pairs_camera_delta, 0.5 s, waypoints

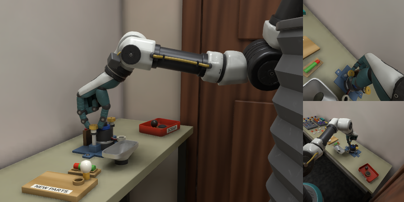R -150 59 795, -1 98 19, -98 -4 19, 8, tips 11 30 124, 15 62 125, 7 45 63, -10 41 57, -22 41 51. Base. Camera 284, 0 -98 -18

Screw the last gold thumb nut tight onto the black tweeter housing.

position x=+1 y=+0 z=+0 rotation rx=-0.1 ry=+13.9 rz=+2.6 grip=-8 thumb thumb_x=+9 thumb_y=+19 thumb_z=-6 index index_x=+4 index_y=-20 index_z=-8 middle middle_x=+0 middle_y=+0 middle_z=+0 ring ring_x=+0 ring_y=+2 ring_z=-1 little little_x=+0 little_y=+0 little_z=+0 | base forward=+0 left=+0 turn_left=+0.0
